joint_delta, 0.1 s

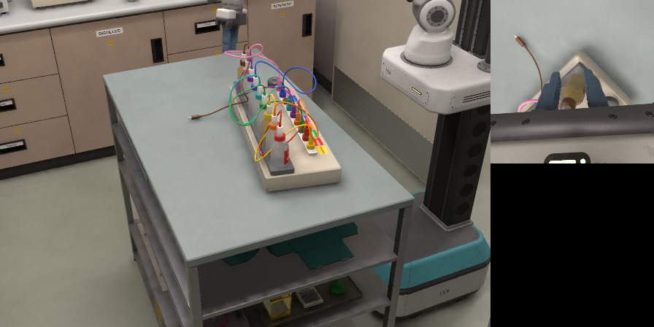R joints 25 39 84 19 52 -162, 659 -219 169, 20 19 -96, -78 -56 -27, 30. Torso joints 578. Base. Camera 1285 1487 924, -30 -78 -55, -92 38 -3

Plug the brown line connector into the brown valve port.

R450541434442456469500
